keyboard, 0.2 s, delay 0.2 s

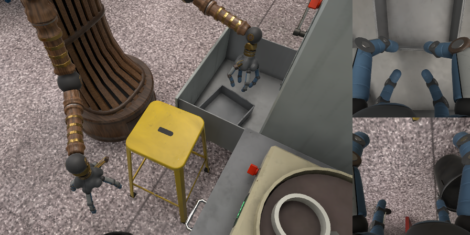R -405 1272 418, 1 100 -1, 4 -1 -100, 195, tips 0 -110 179, 109 0 179, 0 109 179, -109 0 179. L 347 1190 976, -8 94 -33, -100 -9 0, 75, tips 0 47 179, 48 0 179, 0 -47 179, -48 0 179. Camera 1670, -1 84 54, 100 2 0

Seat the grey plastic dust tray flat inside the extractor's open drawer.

R> d1 f7 L> f8 x1
